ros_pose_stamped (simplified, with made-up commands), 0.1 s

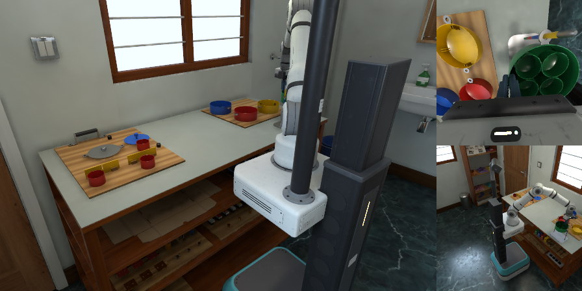R 479 -419 166, -1 0 -100, -100 -4 1, 3. Base. Camera -453 713 541, 72 -54 -43, -60 -80 -1
pose: {position: {x: 0.4786, y: -0.4186, z: 0.1657}, orientation: {x: 0.723, y: -0.691, z: -0.002, w: 0.002}}
gripper: {position: 0.0034}
base: {forward: 0.0000, left: 0.0000, turn_left: 0.000}

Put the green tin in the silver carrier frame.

pose: {position: {x: 0.4789, y: -0.4186, z: 0.1415}, orientation: {x: 0.723, y: -0.691, z: -0.005, w: 0.005}}
gripper: {position: 0.0002}
base: {forward: 0.0001, left: 0.0000, turn_left: 0.000}
